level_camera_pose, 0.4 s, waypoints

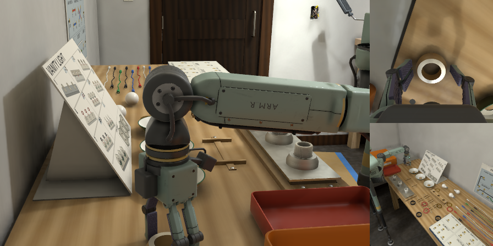R -24 387 564, 0 100 -1, -57 1 82, 85. Base. Camera 1253, 0 31 95, 100 -1 0
R494597391500600499443501582085 B500500500

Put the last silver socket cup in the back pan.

R494597391500600499443501582062
